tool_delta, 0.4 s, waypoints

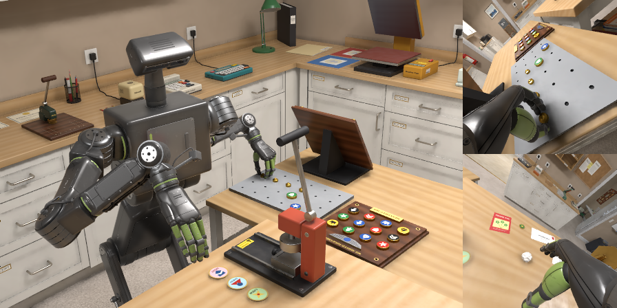R -124 708 1107, 0 100 0, 60 0 -80, 96, tips 15 -12 123, 21 106 124, 4 106 125, -13 107 122, -28 104 102. L 93 994 2058, -1 100 1, -72 -1 70, 24, tips 15 -25 125, 24 -65 126, 6 -63 125, -10 -40 66, -21 -39 60. Base. Camera 1822, -2 40 92, 100 4 0

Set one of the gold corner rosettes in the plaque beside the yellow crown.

R501500500500500500500t500500500 L500499504501500500478t500494499i500507500m500506500r500500500l500500500 B500500500
